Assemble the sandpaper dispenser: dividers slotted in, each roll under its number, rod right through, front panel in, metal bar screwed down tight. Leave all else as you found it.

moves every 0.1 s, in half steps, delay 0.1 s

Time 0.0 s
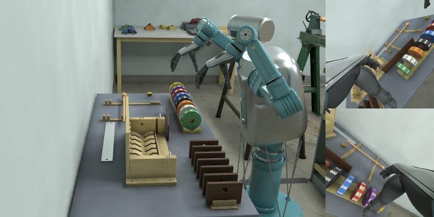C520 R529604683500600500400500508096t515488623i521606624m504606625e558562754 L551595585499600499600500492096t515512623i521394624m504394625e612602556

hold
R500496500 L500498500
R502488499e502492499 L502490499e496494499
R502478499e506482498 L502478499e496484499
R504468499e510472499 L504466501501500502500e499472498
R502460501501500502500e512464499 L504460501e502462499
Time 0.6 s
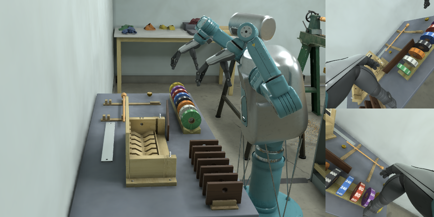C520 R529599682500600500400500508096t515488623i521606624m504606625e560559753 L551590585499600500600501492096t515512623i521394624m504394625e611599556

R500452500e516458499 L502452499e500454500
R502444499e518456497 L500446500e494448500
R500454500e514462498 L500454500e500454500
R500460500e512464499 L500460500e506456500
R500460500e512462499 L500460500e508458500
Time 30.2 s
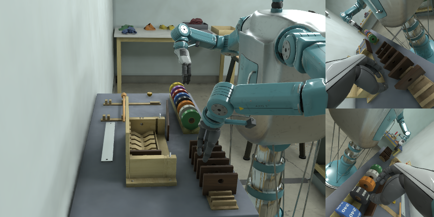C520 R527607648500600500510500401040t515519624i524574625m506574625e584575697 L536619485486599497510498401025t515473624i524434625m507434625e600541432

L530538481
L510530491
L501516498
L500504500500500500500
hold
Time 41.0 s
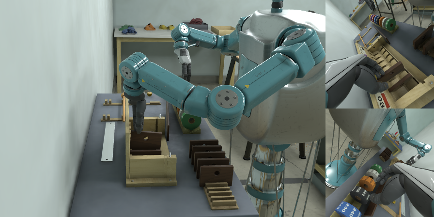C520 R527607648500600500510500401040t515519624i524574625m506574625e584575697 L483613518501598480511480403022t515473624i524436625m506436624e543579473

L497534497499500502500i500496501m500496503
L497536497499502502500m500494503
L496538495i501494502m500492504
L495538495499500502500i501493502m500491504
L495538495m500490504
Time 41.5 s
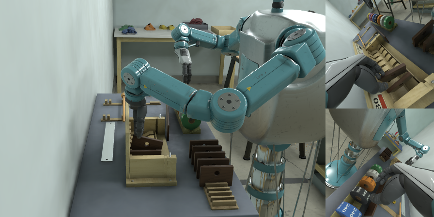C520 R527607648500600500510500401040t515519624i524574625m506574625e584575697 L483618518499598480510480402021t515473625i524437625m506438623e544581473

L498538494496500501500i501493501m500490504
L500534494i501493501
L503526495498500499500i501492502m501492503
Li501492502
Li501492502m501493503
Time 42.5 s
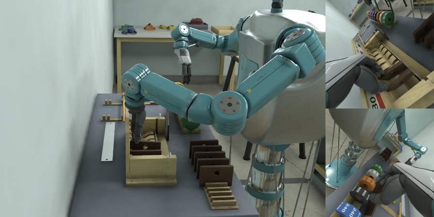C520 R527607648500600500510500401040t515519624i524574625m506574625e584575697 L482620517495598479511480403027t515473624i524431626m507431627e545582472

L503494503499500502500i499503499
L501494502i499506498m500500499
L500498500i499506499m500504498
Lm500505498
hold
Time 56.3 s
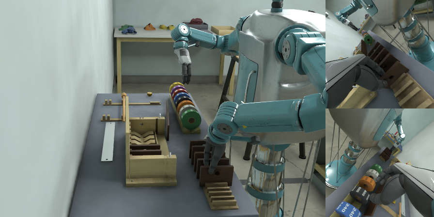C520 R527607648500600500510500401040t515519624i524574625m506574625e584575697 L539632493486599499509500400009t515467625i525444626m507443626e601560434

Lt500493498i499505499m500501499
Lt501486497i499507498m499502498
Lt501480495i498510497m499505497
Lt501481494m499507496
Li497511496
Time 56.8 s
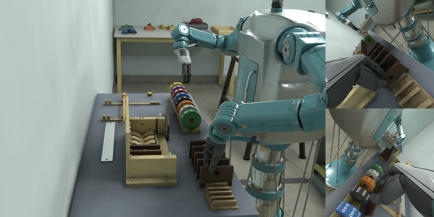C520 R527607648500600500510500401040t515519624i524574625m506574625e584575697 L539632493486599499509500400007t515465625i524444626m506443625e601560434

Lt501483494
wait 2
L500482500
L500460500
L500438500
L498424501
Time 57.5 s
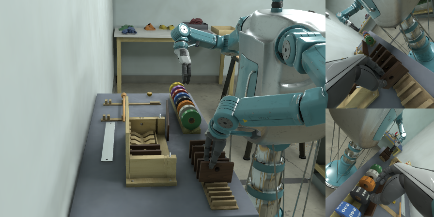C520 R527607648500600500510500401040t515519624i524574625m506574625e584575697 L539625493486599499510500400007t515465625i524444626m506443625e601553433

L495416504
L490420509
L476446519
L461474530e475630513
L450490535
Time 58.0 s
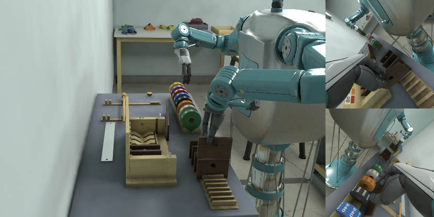C520 R527607648500600500510500401040t515519624i524574625m506574625e584575697 L534608497486599499509500400007t514465625i524444626m506443625e598557433

L436494545
L425498559
L419500565
L417502565
L417502565
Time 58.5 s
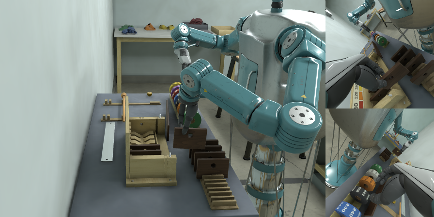C520 R527607648500600500510500401040t515519624i524574625m506574625e584575697 L514608511487599499510500400007t514465625i524444626m506443625e574581447

L417502565
L416500564
L416502564501498502500
L420508556
L428518548
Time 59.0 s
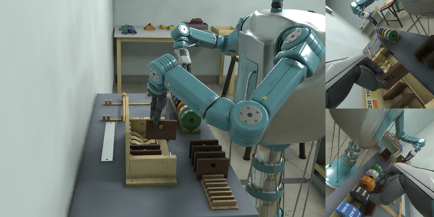C520 R527607648500600500510500401040t515519624i524574625m506574625e584575697 L492609528487599498510500401007t514465625i524444626m506443625e552585466

L446524530
L466528512
L484520501
hold
L501502498
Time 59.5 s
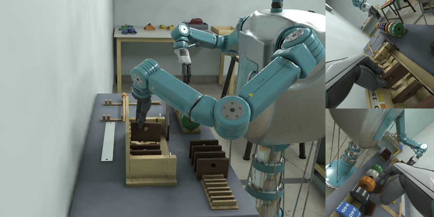C520 R527607648500600500510500401040t515519624i524574625m506574625e584575697 L484614532486599499510500401007t514465625i524444626m506443625e547585472

hold
hold
L496500499499498498500
L492502500499496496500
L492504500498494494500
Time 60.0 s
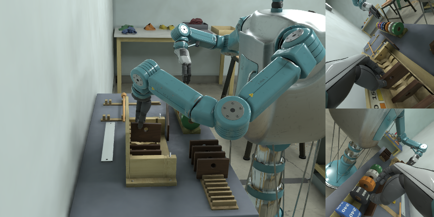C520 R527607648500600500510500401040t515519624i524574625m506574625e584575697 L483614532488599498512500401007t514465625i524444626m506443625e547585473

L494504500500494494500
L496506501
L498510501
L498512501
L498512501
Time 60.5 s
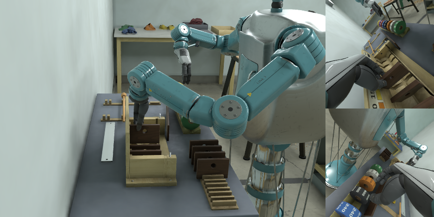C520 R527607648500600500510500401040t515519624i524574625m506574625e584575697 L482616532491600498514499401007t514465625i524444626m506443625e546585474

L499514498
L499520498
L497518497
hold
hold
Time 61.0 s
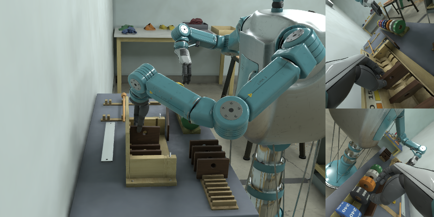C520 R527607648500600500510500401040t515519624i524574625m506574625e584575697 L482617532490600498514500401006t515465625i524444626m506444625e547586474

hold
Lt501491498i499506498m500503499
Lt501500500i500501500m500501500
Lt500501500i500499500m500499500
Lt500501500i500498500m500498500
Lt499501500i499497500m500497500
Lt500502500i499497500m500497500
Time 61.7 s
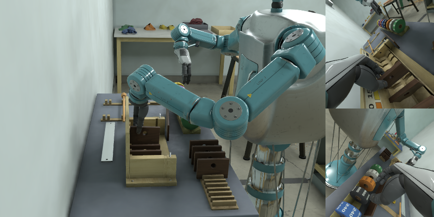C520 R527607648500600500510500401040t515519624i524574625m506574625e584575697 L482619532491600498514499401011t515468625i524442626m506441625e547586474

Lt500508499i499490499m500491500
Lt500505499i500492499m500493500
hold
hold
L500500500
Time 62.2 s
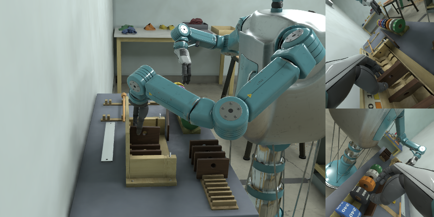C520 R527607648500600500510500401040t515519624i524574625m506574625e584575697 L482619532490600498514499401025t515473624i523434626m506434625e547586474

hold
Li500501500
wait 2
L500484500
L500468500498500499500
L499464496495500497500
L498472494492502494500
L495482491490502493500
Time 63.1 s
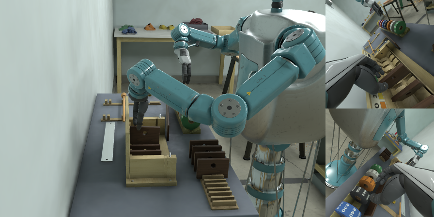C520 R527607648500600500510500401040t515519624i524574625m506574625e584575697 L482613531492600496514497401025t515473624i523434625m506434625e544582474

L495492491487502491500
L497498490485502490500
L497498490485502490500
L495500489485502492500
L497506490488502493500
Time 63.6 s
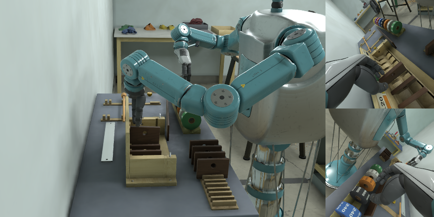C520 R527607648500600500510500401040t515519624i524574625m506574625e584575697 L481611528500599483512483402025t515473624i523434625m506434625e539577478

L499512496
L499518498498502501500
L500522500
L499528498499500502500i501497500m500499501
L497532497499500502500i501496501
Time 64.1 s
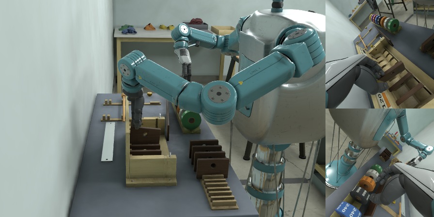C520 R527607648500600500510500401040t515519624i524574625m506574625e584575697 L481614527501598479510479403021t515473624i523437625m506436623e539578479

L497534497499500502500i501495501m501496503
L497534497499500502500i501494501m501494503
L498534494499500502500i501494502m501494504
L498534494499500502500i500494502m501493504
L499534496499500502500i500494502m500493504
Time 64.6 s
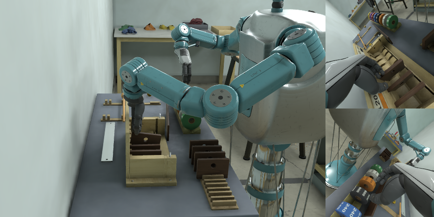C520 R527607648500600500510500401040t515519624i524574625m506574625e584575697 L481619527498598479510480403023t515473624i524435625m507436624e541581478

Lm500494502
hold
L501512498i501495501
hold
hold
Lm500497500
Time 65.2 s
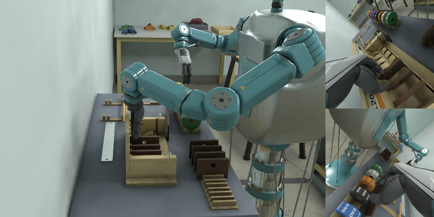C520 R527607648500600500510500401040t515519624i524574625m506574625e584575697 L480621527497598480510480403026t515473624i523434625m507432626e541581478

L504512499498500501500m500498500
L504516499499500502500
L504518499497502505500i502495501m500499500
L504518499498502507500m500501499
L506518498498502507500m500503499
L505518496498502507500
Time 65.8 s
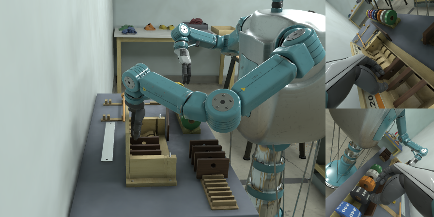C520 R527607648500600500510500401040t515519624i524574625m506574625e584575697 L480623527492597479510480403025t515473624i524435625m507431626e543583477

L505520496497502505500
L505522496497502505500i501493502
L505522496497502505500
L507524496497502505500
L508526498497502505500
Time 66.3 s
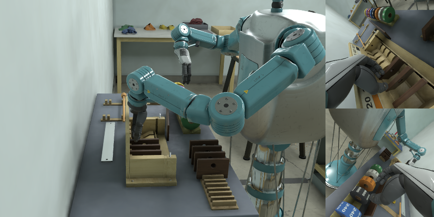C520 R527607648500600500510500401040t515519624i524574625m506574625e584575697 L481624527486597479510480403025t515473624i524434625m507433625e545584475

L509530495497500503500i501493502
L509524493496500501500
L507510494i502490502
L505498495i503489502
L506488498
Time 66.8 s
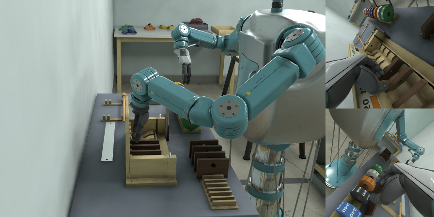C520 R527607648500600500510500401040t515519624i524574625m506574625e584575697 L481624527483596478510480403025t515473624i523434625m507433625e546585474

L505486503
L501490502i500501500
Li498506499
Li498507499
Li499505499
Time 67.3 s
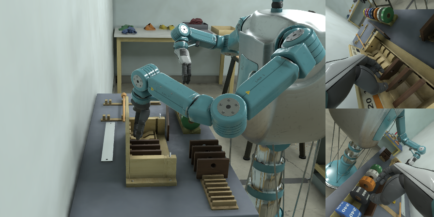C520 R527607648500600500510500401040t515519624i524574625m506574625e584575697 L482622527483596477510479403027t515473624i524430626m507433625e546584474

L502498501
L508484498
L520472490502500499500
L552478477506500500500
L581492464510500499500
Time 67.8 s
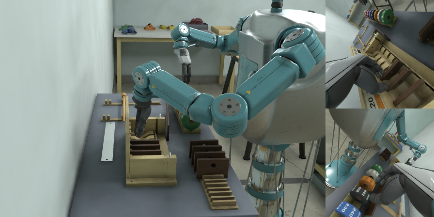C520 R527607648500600500510500401040t515519624i524574625m506574625e584575697 L485618526483596478510480403025t515473624i524433626m507433625e549584469

L600498457512500497500
L606500455512500497500
L606500455512500497500
L605500453513500496500
L605500453513498496500
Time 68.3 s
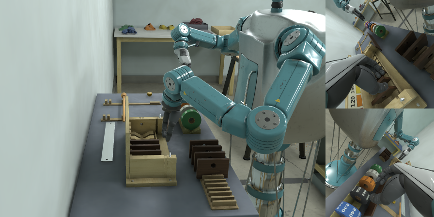C520 R527607648500600500510500401040t515519624i524574625m506574625e584575697 L512618515484598488510490401025t515473624i524433626m507433625e573584449

L605504453512498497500
L596514458510500497500
L582528466510500497500
L550536479
L520538490
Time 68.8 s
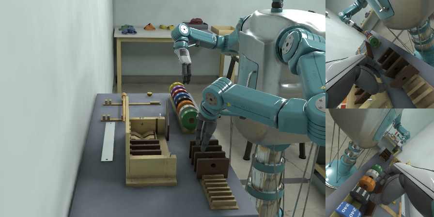C520 R527607648500600500510500401040t515519624i524574625m506574625e584575697 L537622505486599498511499401025t515473624i524433626m507433625e597566435

L503526497
hold
hold
hold
L500512500500502500500
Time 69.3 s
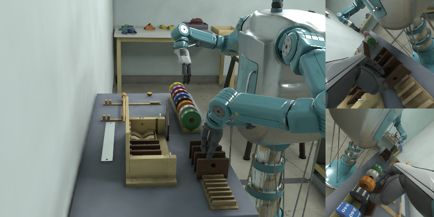C520 R527607648500600500510500401040t515519624i524574625m506574625e584575697 L538626504486599498511500401025t515473624i524433626m507433625e597567436

L500526500
L501530502500502500500
L501524502
L502514499
hold
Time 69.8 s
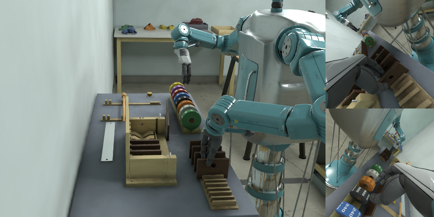C520 R527607648500600500510500401040t515519624i524574625m506574625e584575697 L538632505486599498509500400025t515473624i524433626m507433625e598571437

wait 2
Lt500496500i500506500m500505500
hold
Li500506500m500505500
Lt500497500i500506500m500505500
Lt500497500i500506500m500505500
